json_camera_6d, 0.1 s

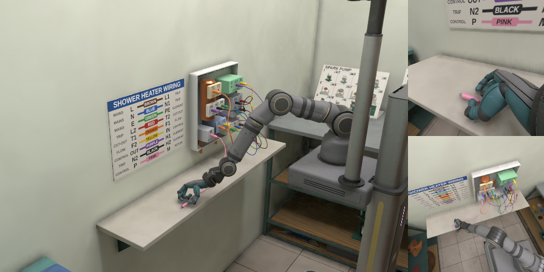R -73 259 1592, -38 89 -26, -83 -21 52, 12, tips 14 22 90, 14 57 92, 5 36 62. Base. Camera 835, 1 -93 -37
{"arm": {"position": [-0.073, 0.259, 1.592], "rotation": [-0.406, -0.409, -0.818, -0.831, -0.207, 0.516], "gripper": 0.012, "thumb": [0.014, 0.022, 0.090], "index": [0.014, 0.057, 0.092], "middle": [0.005, 0.036, 0.062]}, "base": [0.000, 0.000, 0.000]}

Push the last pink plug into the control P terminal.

{"arm": {"position": [-0.078, 0.271, 1.590], "rotation": [-0.404, -0.409, -0.818, -0.831, -0.209, 0.515], "gripper": 0.012, "thumb": [0.014, 0.022, 0.090], "index": [0.014, 0.056, 0.092], "middle": [0.005, 0.036, 0.062]}, "base": [0.000, 0.000, 0.000]}
